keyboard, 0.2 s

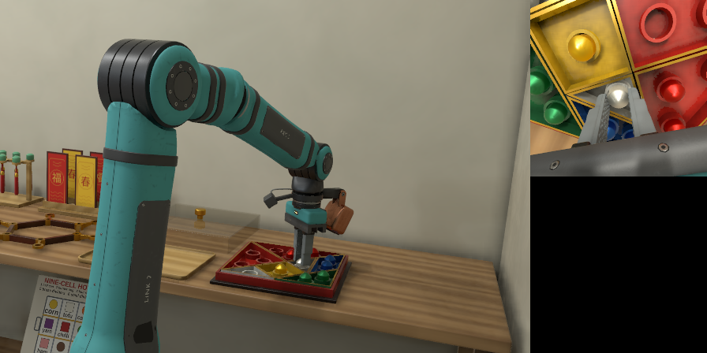R 112 424 1338, 0 100 0, -42 0 91, 24. Camera 468, 1 18 98, 100 -7 0

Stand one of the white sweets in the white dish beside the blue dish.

> s1 z15
